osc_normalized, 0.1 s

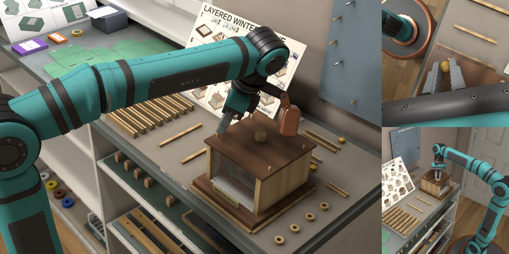R 513 92 191, -29 23 -93, 62 79 0, 17. Base. Camera 61 -754 875, 33 74 -58, 91 -40 -1

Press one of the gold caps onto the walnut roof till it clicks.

[0.000, 0.000, 0.000, 0.000, 0.000, 0.000, 1.00, 0.000, 0.000, 0.000]
